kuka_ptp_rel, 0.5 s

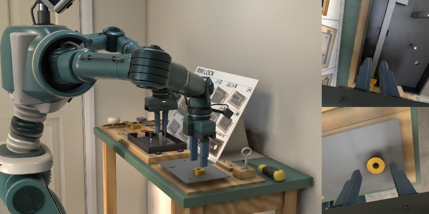R joints 102 70 -117 115 -93 74 -136, 394 -326 59, 1 1 -100, 1 -100 -1, 50. L joints 97 21 -112 98 -86 70 -13, 437 52 55, 0 -1 -100, -100 -3 0, 15. Torso joints 426. Base. Camera -223 -1515 477, 38 90 -20, 92 -39 0

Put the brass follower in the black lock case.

R: PTP_REL {A1 0.00, A2 0.03, A3 0.00, A4 -0.03, A5 0.02, A6 -0.01, A7 -0.07}
L: PTP_REL {A1 5.10, A2 16.70, A3 -2.14, A4 9.18, A5 0.47, A6 1.79, A7 24.96}
L: GRIP(24.9)
